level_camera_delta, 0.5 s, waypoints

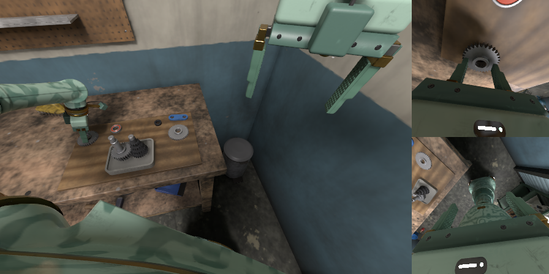R 131 143 195, 0 100 0, 95 0 -31, 110. L -521 503 409, -30 94 -16, 48 0 -88, 53. Base. Camera 542, 0 78 62, 100 0 0

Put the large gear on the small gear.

R500500500 L502483499500497500469 B500500500
